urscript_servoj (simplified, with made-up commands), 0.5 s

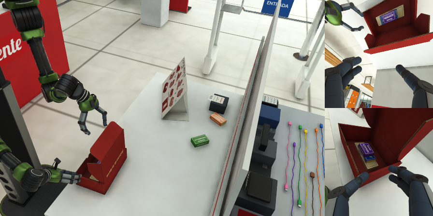R joints 14 -6 89 46 -99 -16, 485 -139 112, 60 60 -52, 80 -44 42, 44, tips 0 -31 145, 12 30 147, -12 29 147. L joints -34 20 113 -41 -108 -94, 561 -25 377, 37 -27 -89, 45 89 -8, 76, tips 0 47 146, 12 -46 146, -12 -46 147. Torso joints 770. Base. Camera 1097 -773 1261, -22 73 -65, 94 33 6
right: servoj([0.2492, -0.0980, 1.5545, 0.7963, -1.7245, -0.2787])
right: rq_move(167)
right: set_thumb([0.000, -0.031, 0.145])
right: set_index([0.012, 0.030, 0.147])
right: set_middle([-0.012, 0.029, 0.147])
left: servoj([-0.5961, 0.3576, 1.9693, -0.7142, -1.8820, -1.6405])
left: rq_move(101)
left: set_thumb([0.000, 0.047, 0.146])
left: set_index([0.012, -0.046, 0.146])
left: set_middle([-0.012, -0.046, 0.147])
set_torso([0.770])
set_base([0.000, 0.000, 0.0000])

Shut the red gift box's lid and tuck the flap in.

right: servoj([0.2435, -0.1034, 1.5481, 0.7803, -1.7083, -0.2841])
right: rq_move(140)
right: set_thumb([0.000, -0.045, 0.147])
right: set_middle([-0.012, 0.030, 0.147])
left: servoj([-0.2815, 0.6536, 1.2835, -0.1350, -1.9521, -1.5760])
left: rq_move(100)
left: set_thumb([0.000, 0.047, 0.145])
left: set_index([0.012, -0.047, 0.147])
left: set_middle([-0.012, -0.047, 0.147])
set_base([0.000, 0.000, -0.0002])
